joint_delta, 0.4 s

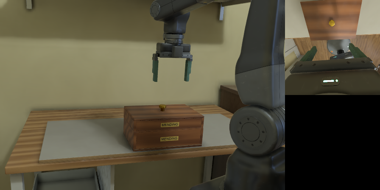R joints -9 11 95 0 73 23, 435 -6 274, 1 0 -100, -25 -97 0, 110. Torso joints 453. Base. Camera -307 580 421, 82 -52 -22, -53 -85 4

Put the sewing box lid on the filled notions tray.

R494487507501508505500 B500500500
